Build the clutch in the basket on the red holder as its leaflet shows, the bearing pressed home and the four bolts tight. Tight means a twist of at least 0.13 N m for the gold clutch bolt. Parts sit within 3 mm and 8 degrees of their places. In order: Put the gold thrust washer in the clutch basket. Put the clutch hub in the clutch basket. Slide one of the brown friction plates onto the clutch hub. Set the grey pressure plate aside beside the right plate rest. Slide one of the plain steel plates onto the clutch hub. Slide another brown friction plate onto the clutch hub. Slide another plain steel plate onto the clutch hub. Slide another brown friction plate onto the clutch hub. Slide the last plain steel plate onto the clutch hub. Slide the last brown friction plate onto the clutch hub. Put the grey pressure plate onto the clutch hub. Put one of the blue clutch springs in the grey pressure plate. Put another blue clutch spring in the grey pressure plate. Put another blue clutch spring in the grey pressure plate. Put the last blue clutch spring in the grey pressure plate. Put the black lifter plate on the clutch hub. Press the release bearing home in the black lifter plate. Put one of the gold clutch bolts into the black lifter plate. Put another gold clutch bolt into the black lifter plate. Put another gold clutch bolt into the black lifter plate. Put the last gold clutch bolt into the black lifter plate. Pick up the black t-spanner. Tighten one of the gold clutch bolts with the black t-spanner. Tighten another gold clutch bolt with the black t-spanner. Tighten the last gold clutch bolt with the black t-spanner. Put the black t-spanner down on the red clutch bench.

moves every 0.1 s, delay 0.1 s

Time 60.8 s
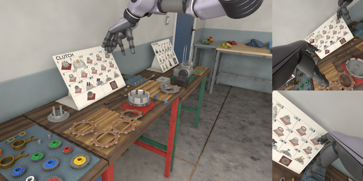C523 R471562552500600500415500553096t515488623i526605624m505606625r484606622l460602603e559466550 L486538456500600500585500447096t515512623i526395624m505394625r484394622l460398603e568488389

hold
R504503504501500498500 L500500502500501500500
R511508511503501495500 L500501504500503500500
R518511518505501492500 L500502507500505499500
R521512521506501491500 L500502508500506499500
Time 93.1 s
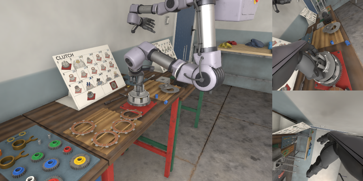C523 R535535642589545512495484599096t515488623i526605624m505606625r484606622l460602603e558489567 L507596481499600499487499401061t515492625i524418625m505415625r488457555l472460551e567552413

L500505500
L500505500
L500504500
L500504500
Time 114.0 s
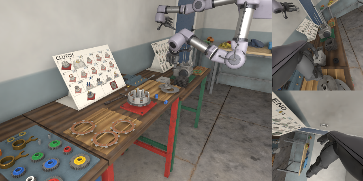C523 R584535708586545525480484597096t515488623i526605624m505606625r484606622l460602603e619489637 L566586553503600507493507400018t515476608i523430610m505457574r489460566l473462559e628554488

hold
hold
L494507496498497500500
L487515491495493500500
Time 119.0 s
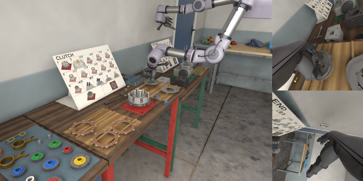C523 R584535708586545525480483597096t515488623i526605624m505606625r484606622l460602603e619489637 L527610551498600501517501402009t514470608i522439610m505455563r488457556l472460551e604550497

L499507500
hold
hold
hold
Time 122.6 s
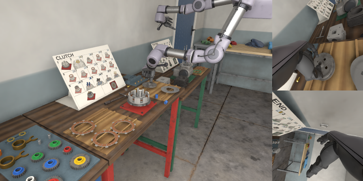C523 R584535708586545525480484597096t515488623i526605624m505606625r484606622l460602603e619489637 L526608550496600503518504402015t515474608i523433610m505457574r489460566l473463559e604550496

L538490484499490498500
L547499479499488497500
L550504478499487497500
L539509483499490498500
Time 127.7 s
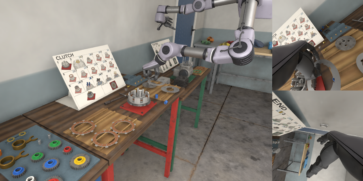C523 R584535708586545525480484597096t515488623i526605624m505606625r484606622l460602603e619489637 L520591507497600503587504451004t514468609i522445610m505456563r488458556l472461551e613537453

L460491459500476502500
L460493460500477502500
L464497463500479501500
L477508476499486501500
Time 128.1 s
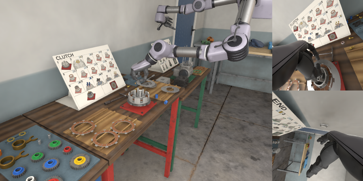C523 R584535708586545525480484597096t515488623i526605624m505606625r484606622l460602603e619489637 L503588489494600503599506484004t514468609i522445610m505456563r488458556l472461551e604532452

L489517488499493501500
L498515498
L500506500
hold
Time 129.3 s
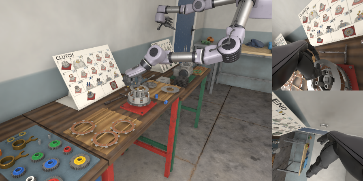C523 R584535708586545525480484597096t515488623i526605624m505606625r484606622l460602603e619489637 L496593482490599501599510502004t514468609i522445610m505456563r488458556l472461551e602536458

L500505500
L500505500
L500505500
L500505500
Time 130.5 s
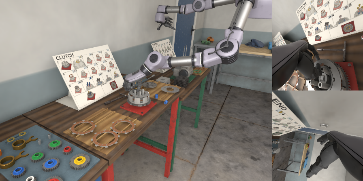C523 R584535708586545525480484597096t515488623i526605624m505606625r484606622l460602603e619489637 L496600482490599501599510502004t515468609i522444610m505456563r488457555l472460551e603539462

hold
hold
L500500499
hold
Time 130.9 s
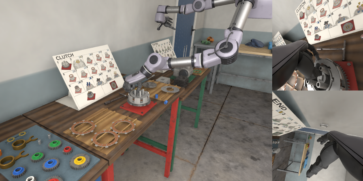C523 R584535708586545525480484597096t515488623i526605624m505606625r484606622l460602603e619489637 L496602482490599501599510502004t515468609i522444610m505456563r488457555l472460551e603540463

hold
L500500500
Lt502494498i500505497
Lt500501500i500501500
Li500499500
Lt500501500
Lt500502500i500498500
Li500498500
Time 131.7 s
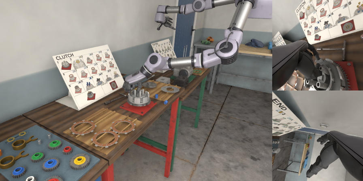C523 R584535708586545525480484597096t515488623i526605624m505606625r484606622l460602603e619489637 L496602482490599501599510502005t515469609i522444610m505456563r488457555l472460551e603540463

Lt500506500i501495500m500500501r500500501
Lt500508501i501492500m500501505r500502505l500501504
Lt500506500m500502507r500501505l501503505
Lt500501499i500496499m500501507r500501505l501502506
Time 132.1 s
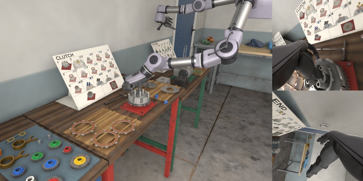C523 R584535708586545525480484597096t515488623i526605624m505606625r484606622l460602603e619489637 L496602482490599501599510502014t515476609i522437610m505456566r488458558l472461553e603540463

Lt500498499i500499499m500500506r500501505l500501504
Lt500496500m500499504r500501505l500500503
Lr500501504l500500502
hold
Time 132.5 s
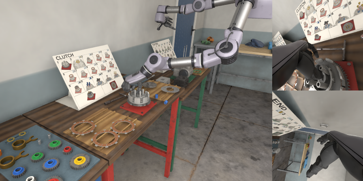C523 R584535708586545525480484597096t515488623i526605624m505606625r484606622l460602603e619489637 L496602482490599501599510502014t515474608i523435610m505457573r489459565l473462558e603540463

hold
L500490500
L500480500
L500475499
L500474500
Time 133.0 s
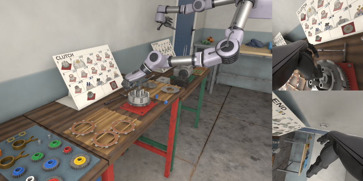C523 R584535708586545525480484597096t515488623i526605624m505606625r484606622l460602603e619489637 L496597482490599501599510502013t515473609i523435610m505456574r489460566l473462559e603538461

L500475500
L500478500
L500486500
hold
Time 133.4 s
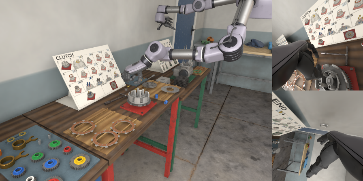C523 R584535708586545525480484597096t515488623i526605624m505606625r484606622l460602603e619489637 L496587482490599501599510502013t515473609i523435610m505456574r489460566l473462559e602533454

hold
hold
B500501501
B502508505
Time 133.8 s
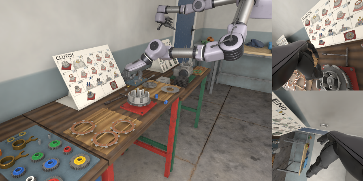C523 R584535708586545525480484597096t515488623i526605624m505606625r484606622l460602603e619489637 L496586482490599501599510502013t515473609i523435610m505456574r489460566l473462559e602533453

L500500500 B506522512
B510537521
B512548528
B513553531
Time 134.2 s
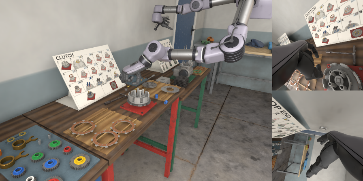C523 R573535699585545528477483596096t515488623i526605624m505606625r484606622l460602603e609489629 L492586471490599501599510506013t515473609i523435610m505456574r489460566l473462559e599533445

B513553531
B512548528
B510538522
B507525514
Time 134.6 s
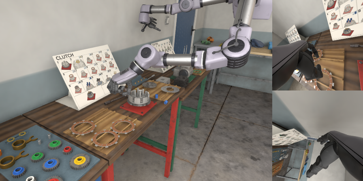C523 R542535672582545536468484593096t515488623i526605624m505606625r484606622l460602603e585490607 L482586438490599500598510514013t515473609i523435610m505456574r489460566l473462559e592533423

B503510506
hold
hold
hold
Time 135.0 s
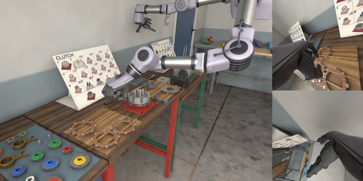C523 R534535665581545538466484592096t515488623i526605624m505606625r484606622l460602603e579490600 L481586428490599500598510517013t515473609i523435610m505456574r489460566l473462559e590533416

hold
hold
hold
L498509500500503499500
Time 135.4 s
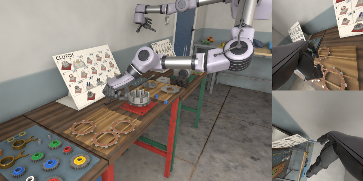C523 R534535665581545538466484593096t515488623i526605624m505606625r484606622l460602603e579489601 L481586429490599500598510517013t515473609i523435610m505456574r489460566l473462559e590533416

L497518500500507497500
L495528500500510495500
L493535500500513495500
L494538501500512495500
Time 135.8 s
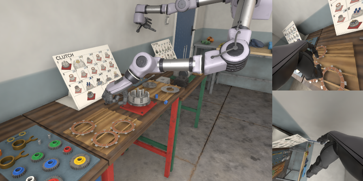C523 R534535665581545538466484593096t515488623i526605624m505606625r484606622l460602603e579489600 L480593429494600501600506508013t515473609i523435610m505456574r489460566l473462559e587535420

L496534501499509496500
L498528500499505498500
L499519499
L500510499
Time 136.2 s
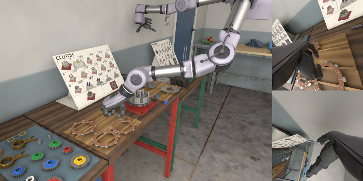C523 R534535665581545538466483592096t515488623i526605624m505606625r484606622l460602603e579489600 L478608429500600501600500494013t515473609i523435610m505456574r489460566l473462559e581538429

L500503500
hold
hold
L500507499
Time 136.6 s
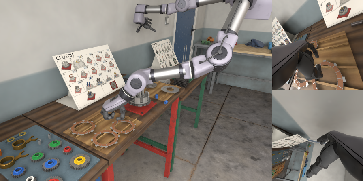C523 R534535665581545538466484593096t515488623i526605624m505606625r484606622l460602603e579489600 L478610429500600501600500494013t515473609i523435610m505456574r489460566l473462559e580539431

L500514498499500500500
L500515498
L500511499
L500508499
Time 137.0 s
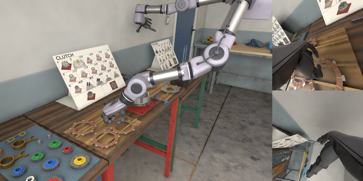C523 R534535665581545538466484593096t515488623i526605624m505606625r484606622l460602603e579489600 L478616428500600500600500494013t515473609i523435610m505456574r489460566l473462559e578539434

L499505500
hold
hold
Li500502500
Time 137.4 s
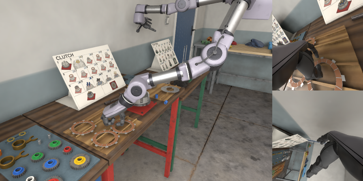C523 R534535665581545538466484593096t515488623i526605624m505606625r484606622l460602603e579489600 L478617428500600500600500494013t515473609i523435610m505456574r489460566l473462559e577540435

Lt500496500i499505500
hold
Lt500496500i499505500
Lt500502499i499505500
Li499505500
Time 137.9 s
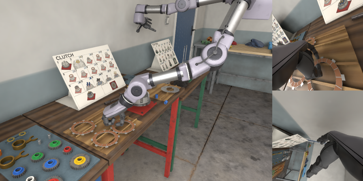C523 R534535665581545538466484593096t515488623i526605624m505606625r484606622l460602603e579489600 L478617428500600500600500494007t515470609i522440610m505456574r489460566l473462559e577540435

Li499505500
Li499505500
Li499505500
Lt501497500i500502499
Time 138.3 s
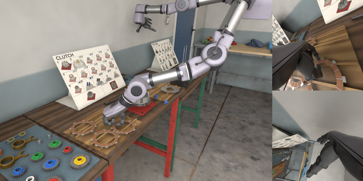C523 R534535665581545538466484593096t515488623i526605624m505606625r484606622l460602603e579489600 L478617428500600500600500494006t515472608i521446610m505456574r489460566l473462559e577540435

Lt501493499i500504497m500500498r500500498l500500499
Lt501489497i499506495m500500497r500500497l500500497
Lt501489496i499508495m500500497
Lt501489496i499510494m500500497r500500497
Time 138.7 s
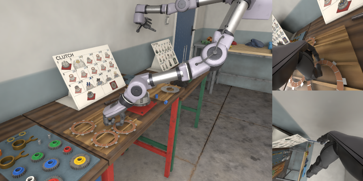C523 R534535665581545538466484593096t515488623i526605624m505606625r484606622l460602603e579489600 L478617428500600500600500494003t515470608i521448609m505456572r489460564l473462558e577540435

Lm500500497r500500497l500500498
Lm500500497l500500498
Lm500500497r500500497l500500498
Lm500500497l500499498
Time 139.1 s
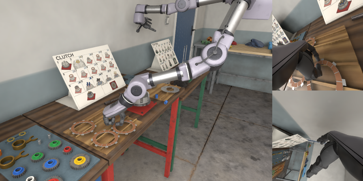C523 R534535665581545538466484593096t515488623i526605624m505606625r484606622l460602603e579489600 L478617428500600500600500494003t515470609i521449610m505456568r489460561l473462555e577540435

hold
L500500500t502489495m500500497r500499498l500499498
L500495500
L500488500
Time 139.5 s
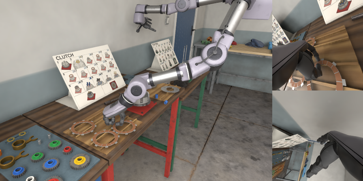C523 R534535665581545538466484593096t515488623i526605624m505606625r484606622l460602603e579489600 L478617428500600500600500494003t515470609i521449610m505456564r488459558l473461553e577540435

L500478500m500499499r500499499l500499499
L499469500
L500460499
L500455501
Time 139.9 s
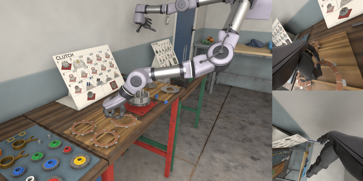C523 R534535665581545538466484593096t515488623i526605624m505606625r484606622l460602603e579489600 L478606428500600499600500494003t515470609i521449610m505455563r488458557l472460551e580538430

L503452510501500501500
L507455522
L512472538501501502500
L515488551501501502500
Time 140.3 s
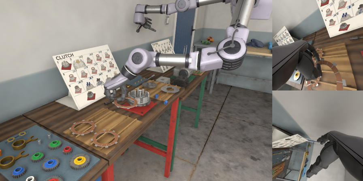C523 R534535665581545538466484593096t515488623i526605624m505606625r484606622l460602603e579489600 L480587435498600500600502494003t515470609i521449610m505455563r488458557l472460551e585533419

L518498558501501502500
L518500558501501503500
L518501556501501503500
L518501557501501503500
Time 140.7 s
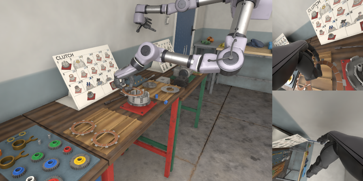C523 R534535665581545538466484593096t515488623i526605624m505606625r484606622l460602603e579490601 L487585459493600501600507493003t515470609i521449610m505455563r488458557l472460551e592543430

L517503556501501503500
L515506551501501503500
L510513534
L505518515
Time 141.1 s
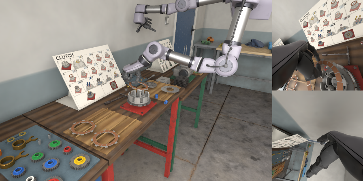C523 R534535665581545538466483592096t515488623i526605624m505606625r484606622l460602603e579489600 L494587481489599502599511492003t515470609i521449610m505455563r488458557l472460551e600553453

L501513503500500500500
hold
hold
hold
L500500500500500499500
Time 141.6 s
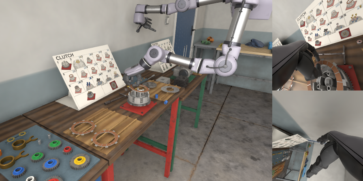C523 R534535665581545538466484593096t515488623i526605624m505606625r484606622l460602603e579489600 L494592483489599502599511492003t515470609i521449610m505455563r488458557l472460551e602554458

L500501500501500496500
L499502500501500496500
L499503500501500498500
L500505500
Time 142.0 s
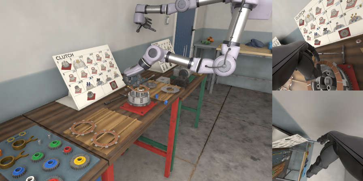C523 R534535665581545538466484593096t515488623i526605624m505606625r484606622l460602603e579489600 L494592483493600503599508492003t515470609i521449610m505455563r488458557l472460551e600554458

L500506500
L500506500
L500505500
L500505500
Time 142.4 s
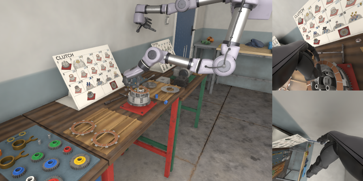C523 R534535665581545538466484593096t515488623i526605624m505606625r484606622l460602603e579489600 L494594483493600504599507492003t515470609i521449610m505455563r488458557l472460551e600554458

L500506500
L500506500
L500506500
L500505500
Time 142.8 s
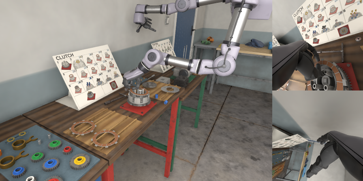C523 R534535665581545538466484593096t515488623i526605624m505606625r484606622l460602603e579489600 L494597483493600504599507492003t515470609i521449610m505455563r488458557l472460551e601554458

L500505500
L500506500
L500506500
L500505500
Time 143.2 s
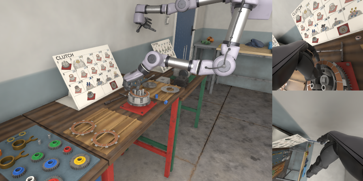C523 R534535665581545538466484593096t515488623i526605624m505606625r484606622l460602603e579489600 L495599483493600504599507492003t515470609i521449610m505455563r488458557l472460551e601554459

L500505499
L500504499
hold
Lt503488494i499509494r500499499l500499499
